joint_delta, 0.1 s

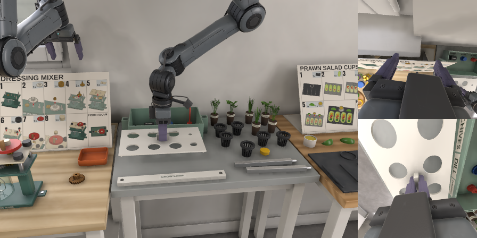R joints 39 27 -115 100 -42 -51 54, 145 -104 96, 0 1 -100, 99 11 0, 11. L joints -21 6 -6 132 35 -91 -27, 356 270 332, 34 0 -94, 0 -100 0, 94. Torso joints 707. Base. Camera -758 -154 617, 89 -1 -45, 0 -100 1

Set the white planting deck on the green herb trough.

R529521559562373499578489 L500501500500500500501500 B500500500
